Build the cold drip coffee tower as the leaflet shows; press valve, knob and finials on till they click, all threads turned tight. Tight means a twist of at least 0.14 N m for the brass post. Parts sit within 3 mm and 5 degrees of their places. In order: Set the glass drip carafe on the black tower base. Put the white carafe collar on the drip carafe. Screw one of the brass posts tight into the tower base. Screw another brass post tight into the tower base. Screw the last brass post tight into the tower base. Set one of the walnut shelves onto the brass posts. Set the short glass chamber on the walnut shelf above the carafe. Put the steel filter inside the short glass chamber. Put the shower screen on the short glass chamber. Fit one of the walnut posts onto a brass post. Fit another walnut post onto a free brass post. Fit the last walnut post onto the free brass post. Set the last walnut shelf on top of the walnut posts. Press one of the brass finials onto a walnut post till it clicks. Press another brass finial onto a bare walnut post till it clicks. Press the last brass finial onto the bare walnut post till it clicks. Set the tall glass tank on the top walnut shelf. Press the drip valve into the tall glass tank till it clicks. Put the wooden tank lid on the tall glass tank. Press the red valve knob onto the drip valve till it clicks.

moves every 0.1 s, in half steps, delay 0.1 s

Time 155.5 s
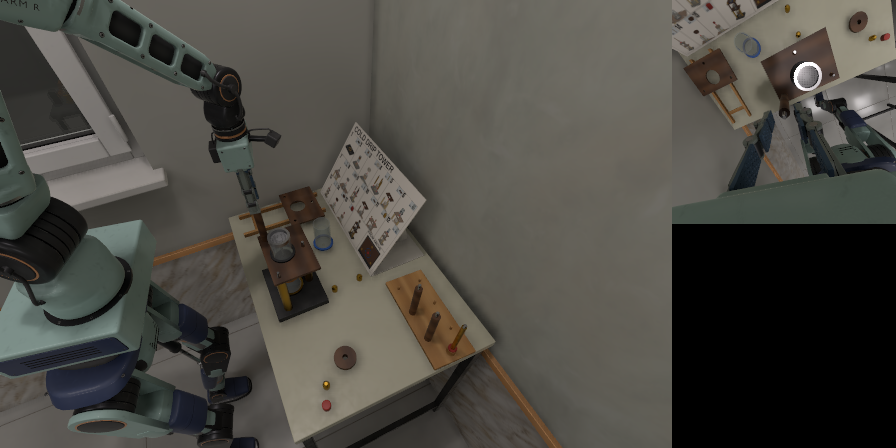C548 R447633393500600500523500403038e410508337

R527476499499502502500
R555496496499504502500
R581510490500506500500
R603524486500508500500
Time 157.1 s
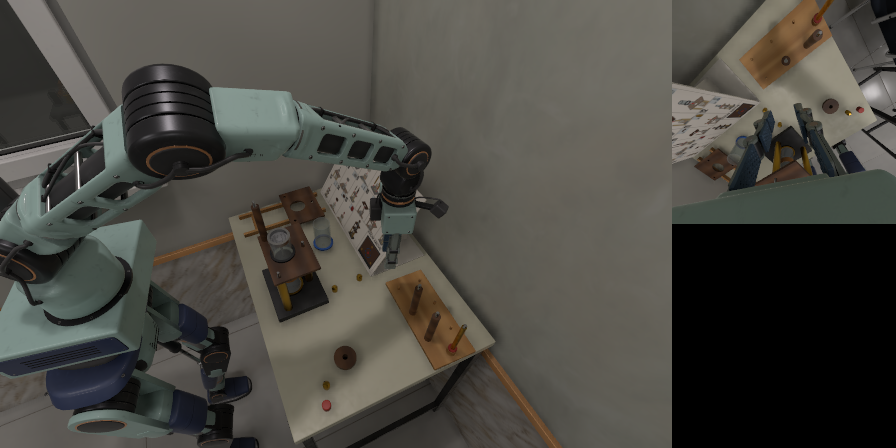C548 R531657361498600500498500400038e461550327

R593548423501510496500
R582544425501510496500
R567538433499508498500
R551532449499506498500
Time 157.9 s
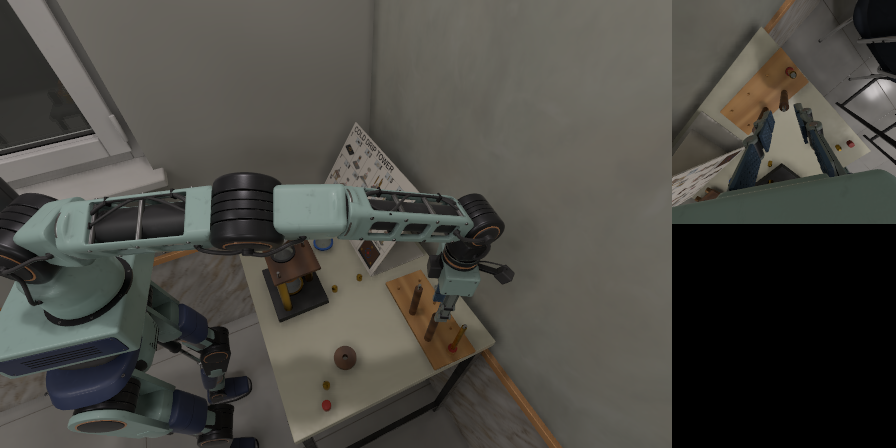C548 R553670341500600500489500401038e470576325

R502500501500500500500
hold
R499500502
R499502502
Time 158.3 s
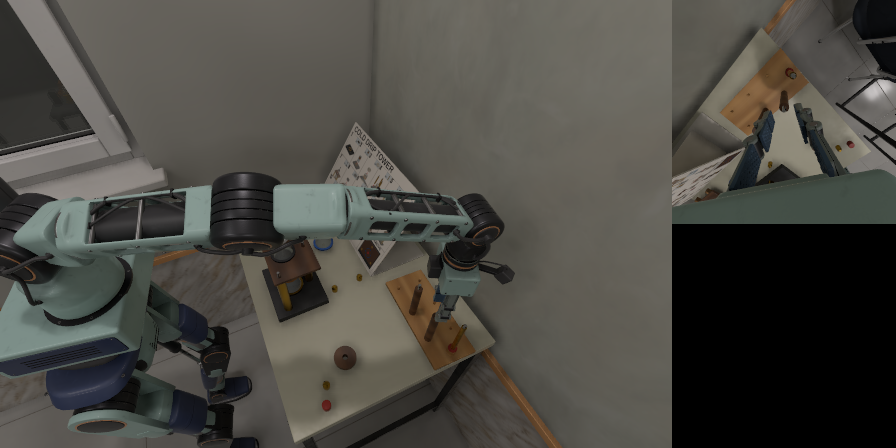C548 R553670341500600500490500401038e470576325

R500516500
R500534500
R500550500
R502554501
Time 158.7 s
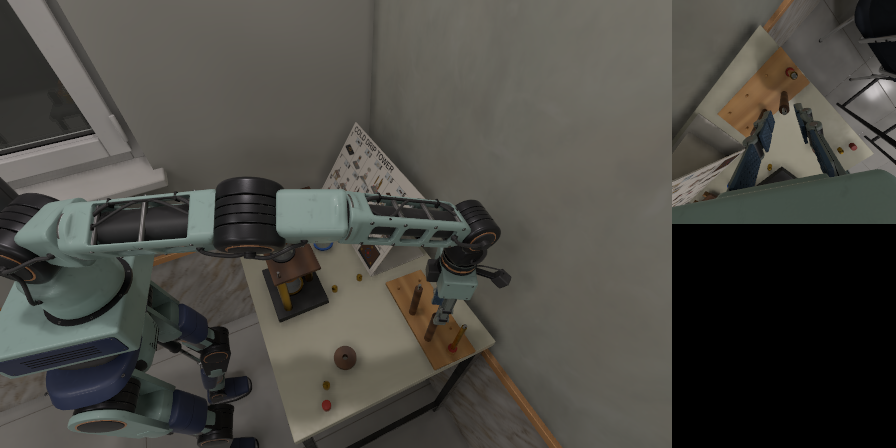C548 R553675341500600500489500401038e471578325

R500550500
R501538498
R501518498
R500506500
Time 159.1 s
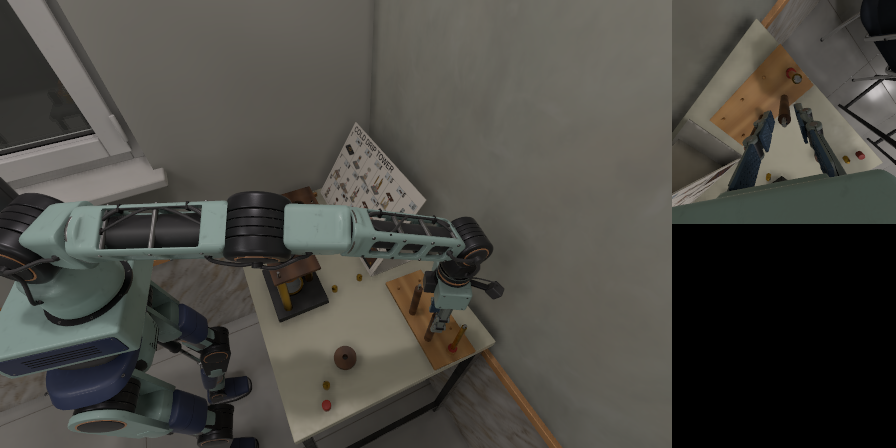C548 R553685341499600500490500401038e472586326

hold
hold
R500500500500500500462
hold
hold
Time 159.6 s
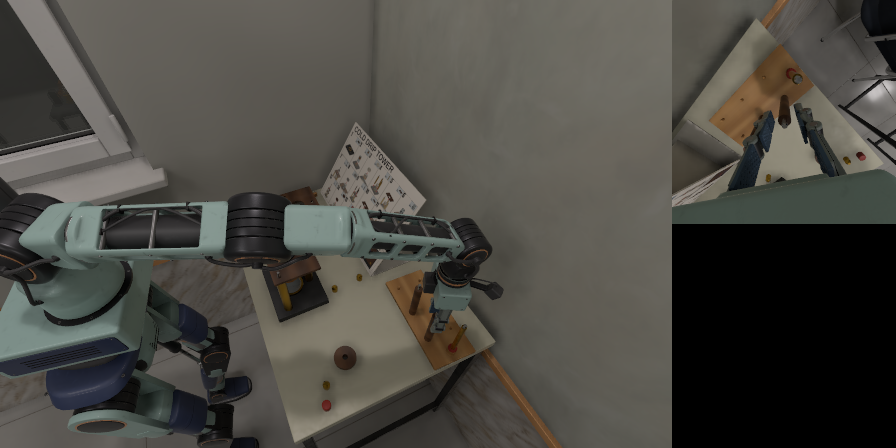C548 R553685341500600500490500401032e472586327

hold
hold
hold
R501496498
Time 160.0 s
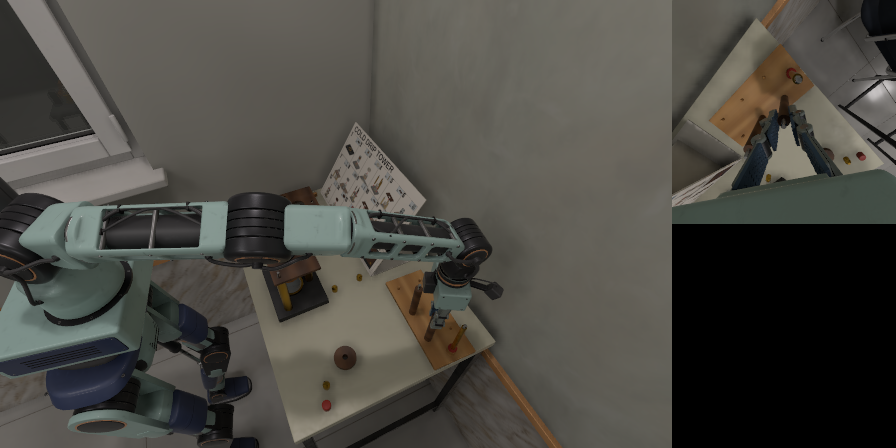C548 R553685341500600500490500401019e472586327

R501480498
R498460499
R493434504
R483414510
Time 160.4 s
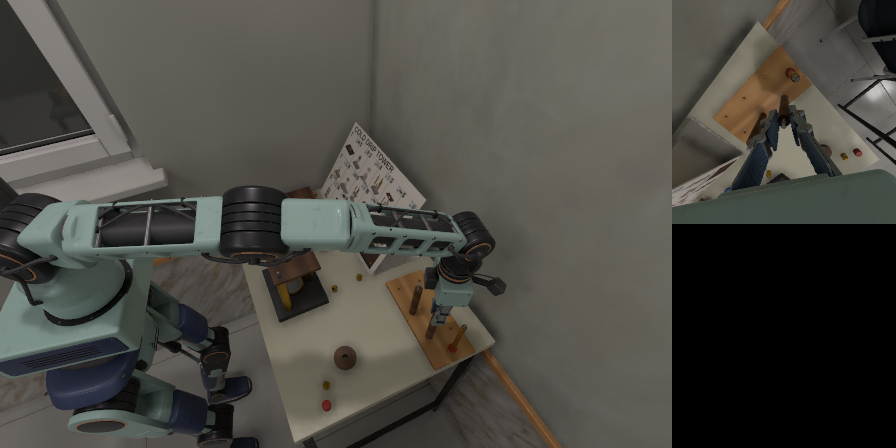C548 R553679341500600500489500401018e471582326

R463404521
R442408532
R422414544
R408424552
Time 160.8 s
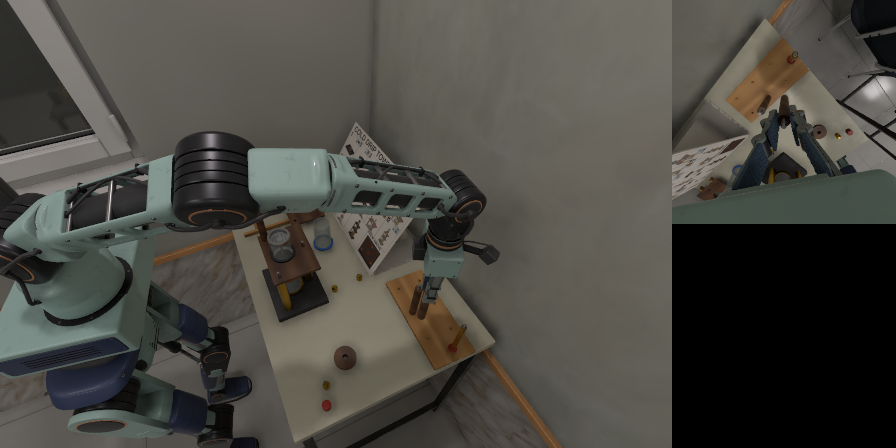C548 R541657347501600500489500401018e463554323

R400434558
R395442561
R390452562
R388460563
